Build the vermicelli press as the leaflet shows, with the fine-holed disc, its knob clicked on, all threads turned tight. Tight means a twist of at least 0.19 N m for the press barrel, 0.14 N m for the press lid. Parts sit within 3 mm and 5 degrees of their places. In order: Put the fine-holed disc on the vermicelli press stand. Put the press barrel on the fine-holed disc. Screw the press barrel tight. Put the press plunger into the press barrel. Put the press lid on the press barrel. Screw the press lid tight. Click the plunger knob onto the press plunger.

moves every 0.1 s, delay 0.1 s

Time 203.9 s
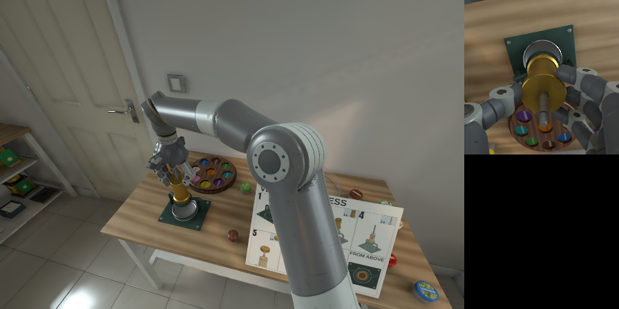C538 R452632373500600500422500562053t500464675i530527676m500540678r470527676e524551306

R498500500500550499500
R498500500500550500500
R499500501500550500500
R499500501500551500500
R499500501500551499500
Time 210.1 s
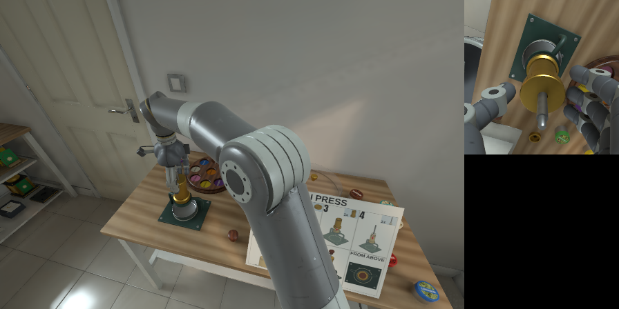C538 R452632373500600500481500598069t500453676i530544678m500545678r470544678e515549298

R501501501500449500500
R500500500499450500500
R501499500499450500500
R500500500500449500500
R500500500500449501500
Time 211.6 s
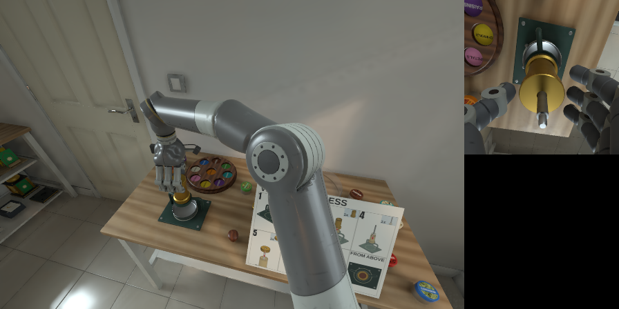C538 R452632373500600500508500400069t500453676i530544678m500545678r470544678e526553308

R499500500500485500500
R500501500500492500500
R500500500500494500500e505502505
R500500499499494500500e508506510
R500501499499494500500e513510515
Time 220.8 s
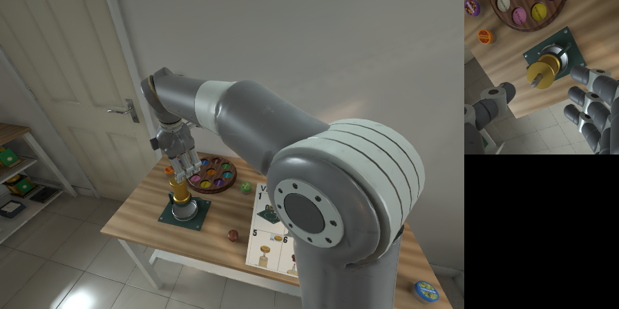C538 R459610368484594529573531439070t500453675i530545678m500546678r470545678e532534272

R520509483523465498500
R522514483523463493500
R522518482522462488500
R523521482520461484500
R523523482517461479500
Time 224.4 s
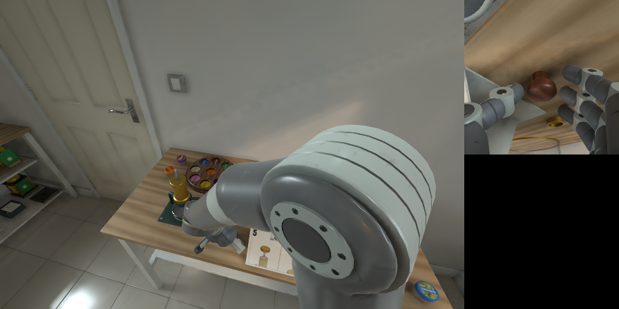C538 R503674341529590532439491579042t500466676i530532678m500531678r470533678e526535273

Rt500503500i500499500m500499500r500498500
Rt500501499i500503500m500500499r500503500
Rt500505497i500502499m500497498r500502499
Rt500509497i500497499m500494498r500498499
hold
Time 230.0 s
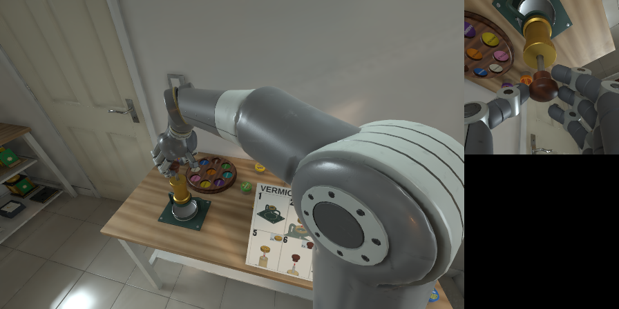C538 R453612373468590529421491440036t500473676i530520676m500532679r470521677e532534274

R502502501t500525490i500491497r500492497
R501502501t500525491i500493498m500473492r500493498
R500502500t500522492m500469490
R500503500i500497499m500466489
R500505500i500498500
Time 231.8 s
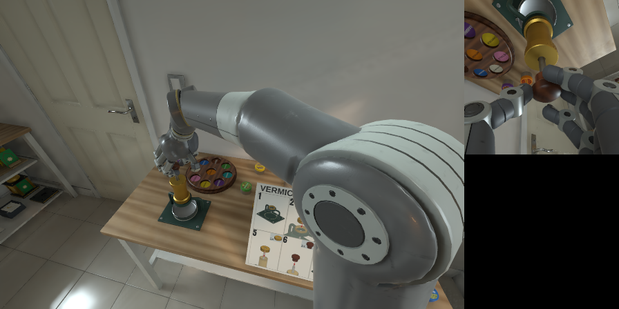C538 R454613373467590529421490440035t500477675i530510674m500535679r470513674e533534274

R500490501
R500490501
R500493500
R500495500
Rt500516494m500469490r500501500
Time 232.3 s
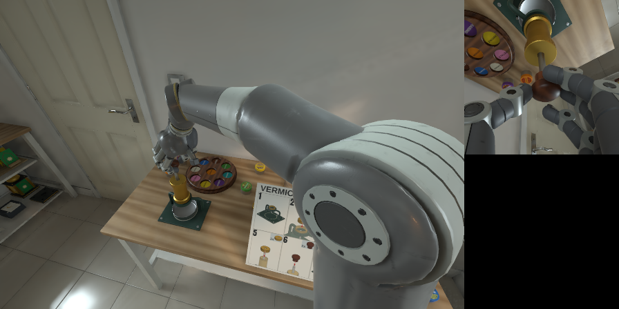C538 R454610373467590529421490440035t500477675i530510674m500535679r470513674e533534273

hold
hold
R501502500
R501506500
R500509500
R500509500500500499500
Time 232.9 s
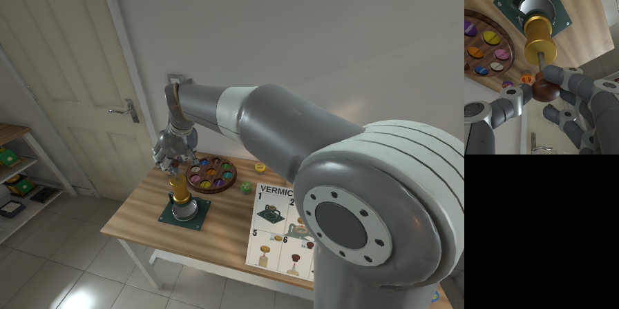C538 R454610373467590529421490440035t500476675i530510674m500535679r470514674e533534274

R500507500
R500505500
R500503500
hold
hold
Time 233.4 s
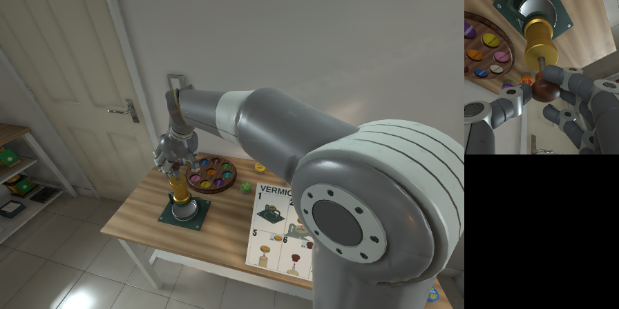C538 R454613373468590529421491440035t500476675i530510674m500534679r470514674e532534274

R500502500t500508497m500484496
Rt500501500m500499500
R500501500t500499500i500502500m500501500r500502500
R500500500t500498500i500503500m500503500r500503500
Rt500496500i500505500m500503500r500505500
R500499500t500491500i500514502m500506500r500512502
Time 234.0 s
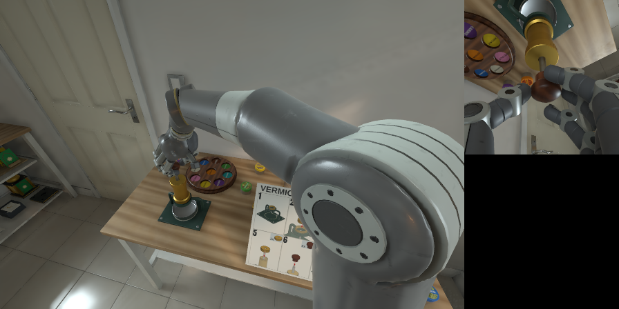C538 R454613373468590529421491440040t500474676i530512674m500537679r470516674e533534274

R500498500t500482500i500524503m500513499r500522503
R500498500t500477500i500530504m500519499r500526503
R500498500t500481500i500526502m500514499r500524502
R500496500m500506499
R501489499i500508500m500498500r500508500
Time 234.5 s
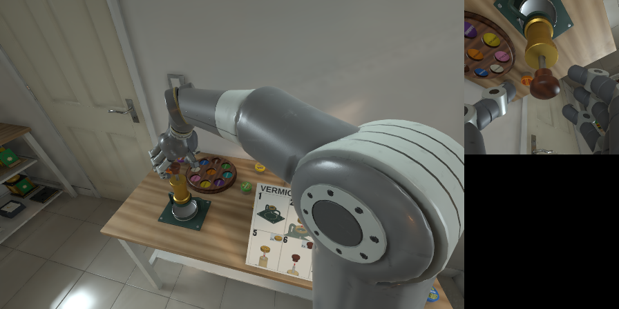C538 R454612373468590529421491440081t500451676i530545678m500555678r470545678e533534274

R502481498m500495500
R504473495i500502500
R506468491
R509468488
R509471488
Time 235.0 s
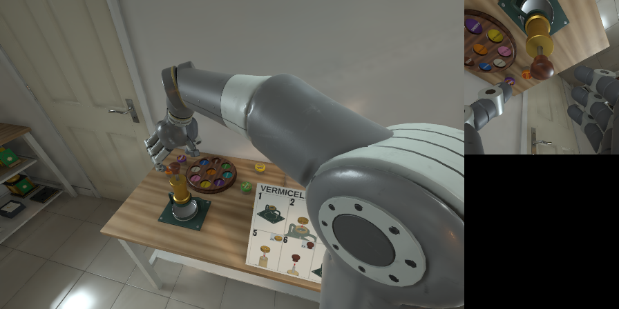C538 R456599370468590529421491440080t500448676i530550678m500551678r470550678e535533270

R507478490
R505485493
R503493497
R501498499
hold
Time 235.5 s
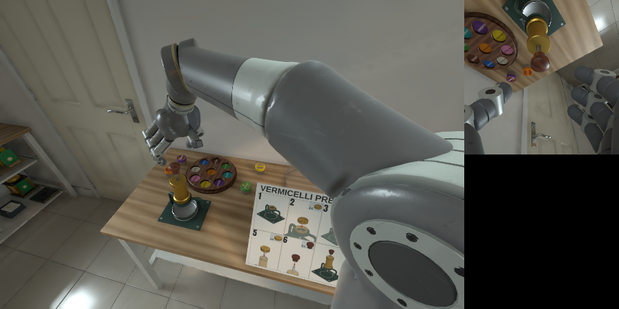C538 R459590366468590529421491440080t500448676i530550678m500551678r470550678e538532265

hold
hold
hold
hold
hold
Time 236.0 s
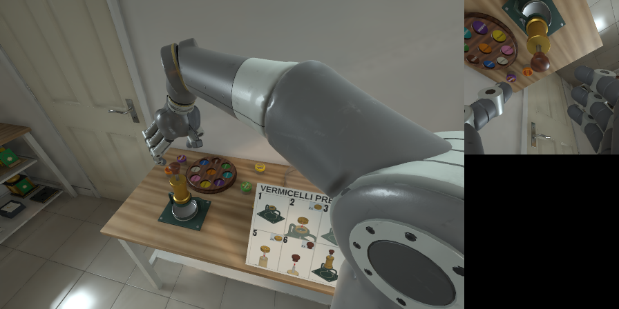C538 R459590366468590529421491440080t500448676i530550678m500551678r470550678e538532265

hold
hold
hold
hold
hold
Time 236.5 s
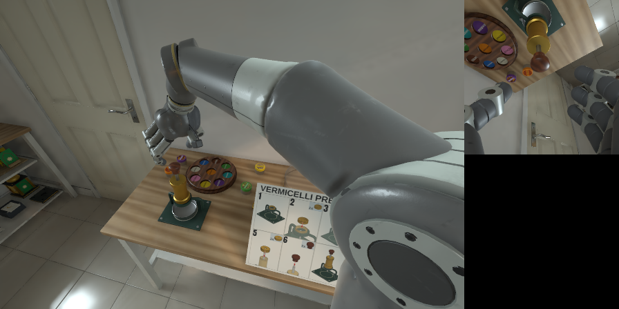C538 R459590366468590529421491440080t500448676i530550678m500551678r470550678e538532265

done
